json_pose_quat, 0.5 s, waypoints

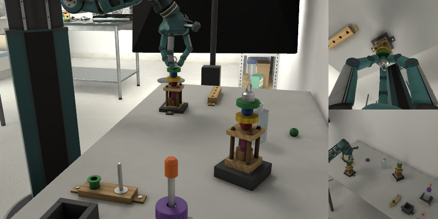R 402 345 161, 0 -1 -100, -21 -98 1, 25, tips 0 -21 152, 18 10 152, -19 11 153. Base. Camera 1336 -190 372, -83 44 -33, 47 88 -1
{"arm": {"position": [0.402, 0.345, 0.161], "rotation": [0.006, 0.994, -0.108, 0.003], "gripper": 0.025, "thumb": [0.000, -0.021, 0.152], "index": [0.018, 0.010, 0.152], "middle": [-0.019, 0.011, 0.153]}, "base": [0.000, 0.000, 0.000]}

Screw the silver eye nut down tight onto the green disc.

{"arm": {"position": [0.403, 0.346, 0.163], "rotation": [0.001, 0.928, 0.373, 0.003], "gripper": 0.029, "thumb": [0.000, -0.023, 0.152], "index": [0.019, 0.011, 0.152], "middle": [-0.020, 0.012, 0.153]}}
